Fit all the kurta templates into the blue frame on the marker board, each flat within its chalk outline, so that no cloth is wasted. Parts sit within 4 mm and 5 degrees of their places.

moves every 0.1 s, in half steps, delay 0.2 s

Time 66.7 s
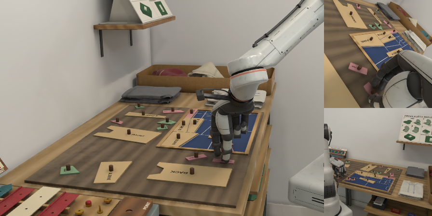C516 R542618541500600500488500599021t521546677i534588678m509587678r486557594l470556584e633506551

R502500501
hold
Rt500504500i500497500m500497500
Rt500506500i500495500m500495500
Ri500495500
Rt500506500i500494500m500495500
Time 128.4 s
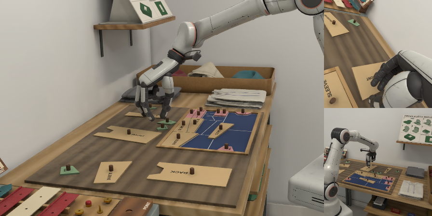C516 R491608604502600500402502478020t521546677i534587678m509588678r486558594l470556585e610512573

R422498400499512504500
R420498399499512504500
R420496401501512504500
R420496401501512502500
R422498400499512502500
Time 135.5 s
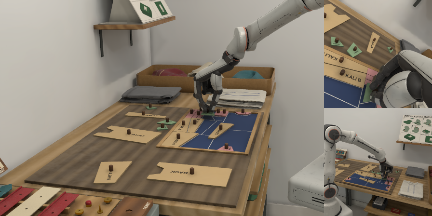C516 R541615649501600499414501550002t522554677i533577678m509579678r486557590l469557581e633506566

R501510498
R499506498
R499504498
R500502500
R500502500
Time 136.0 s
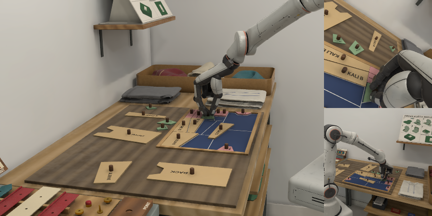C516 R541618649501600500413501550002t522554677i533577678m509579678r486557590l469557581e632506567

R500502500
hold
R501500498
hold
hold
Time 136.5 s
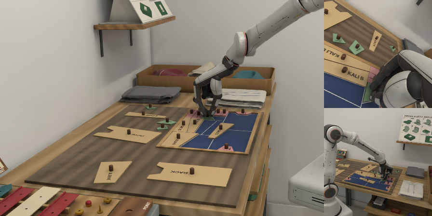C516 R541619649501600500413501550002t522554677i533577678m509578678r486557590l469557581e632506567

R502500499
hold
Rt499501500m500499500
Rt500499500i500499500m500500501
Ri500501500m500501500
Rt500498500i500502500m500502500
Rt500498500i500503500m500503499
Rt500497500i500504500m500504500
Rt500492500i500510500m500508500r500500502l500499502
Ri500508500r500500503l500500502
Rt500495500l500500502
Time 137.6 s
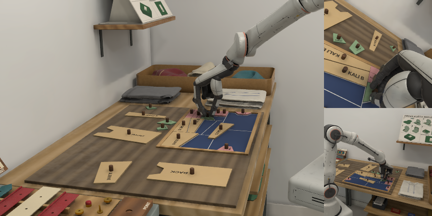C516 R541619649501600500413501550008t522552677i534580678m509581678r486557590l469557581e632506567

R500498500t500499500i500501500m500504501r500500502l501500502
R500498500m500504501
R500496500r500500501
R502492499
R502486499
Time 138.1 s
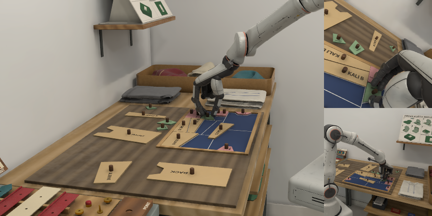C516 R541619649501600500413501550021t521545677i534587678m509588678r486557593l470556584e632506567

R502478499m500498500
R502470499
R493464498498496501500
R482462494500492500500
R459468486500486500500
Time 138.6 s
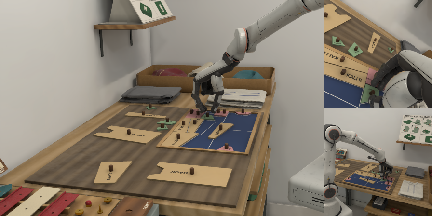C516 R541615648501600500413501550021t521545677i534587678m509588678r486557593l470556584e633506566

R429478475501478502500
R408492470501472502500
R401504468500470500500
R403512468501468502500
R403516470499468502500
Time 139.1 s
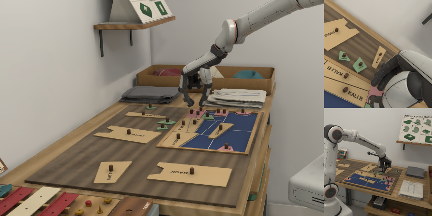C516 R527608644500600500406500535021t521545677i534587678m509588678r486557593l470556584e628507569

R419516474499474502500
R445514481499484504500
R472508489499492504500
R491502496
hold
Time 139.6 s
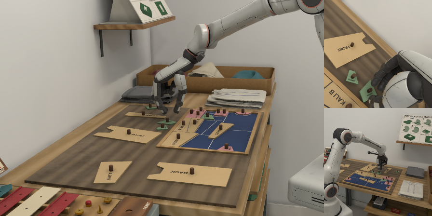C516 R504612637501600500401501511021t521545677i534587678m509588678r486557593l470556584e614512578

R502498501501500502500
hold
R502502499
R502508499
R502518499
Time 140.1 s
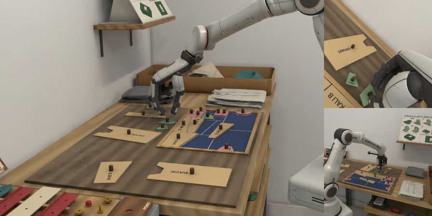C516 R502613636500600500400500509021t521545677i534587678m509588678r486557593l470556584e613513578

R502524499
R502522499
R502516499
R504508499
hold
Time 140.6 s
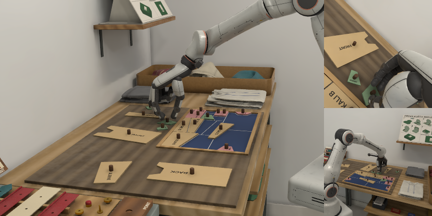C516 R502617636500600500400500509021t521545677i534587678m509588678r486557593l470556584e612514579

R502498501
hold
hold
Rt500505500i500495500m500494500
hold
Rt500505500i500494500m500494500
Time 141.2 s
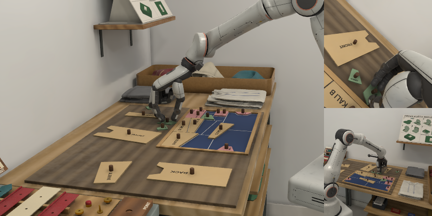C516 R503619636500600500400500510021t521545677i534587678m509588678r486557593l470556584e611514580

Rt500505500i500494500m500494500
Rt500504500i500494500m500494500
Rt500504500i500494500m500494500
Rt499500500m500498500
Rt500503499i500499499m500499499r500500499l500500499
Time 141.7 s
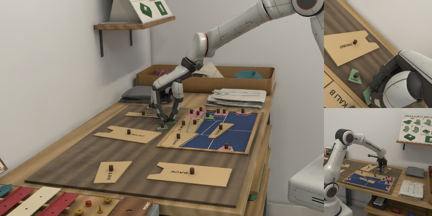C516 R503619636500600500400500509004t522553677i534578679m509578679r486557593l470556584e611514580

R502488499r500500497l500500498
R502470499r500500496l500500497
R508456500500504500500t500502499
R519452501500510500500
R537458507500522500500
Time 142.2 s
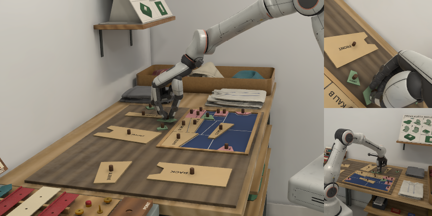C516 R503615636500600500400500510003t522554677i534578678m509577678r486557590l470556582e612513579

R559472511500536500500
R576486513500546500500
R582494514500550500500
R583498516500552500500
R583500516501550498500
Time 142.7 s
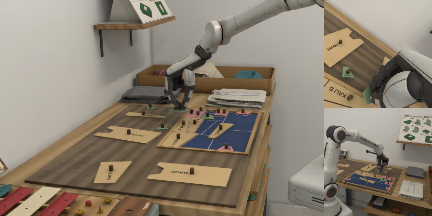C516 R516607639499600500408499539003t522553676i534577678m509577678r486557590l470556581e623508571

R580502514501548496500
R580504514501550496500
R581508516501550498500
R579512517501548498500
R572514514501544496500
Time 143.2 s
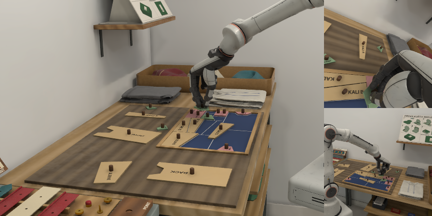C516 R537608643498600500435499576003t522553676i534577678m509577678r486557590l470556581e636505560

R552512509501532496500
R530508505501518498500
R513504503501508498500
hold
R500500500
